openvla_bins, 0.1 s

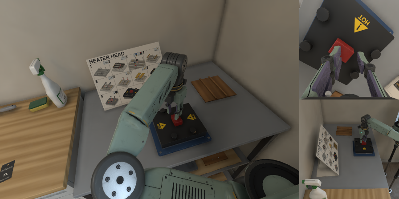R 107 56 641, 11 71 70, -78 -38 50, 34. Base. Camera 1459, -11 -71 -69

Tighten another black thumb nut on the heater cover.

136 133 121 122 100 101 71 128 128 128
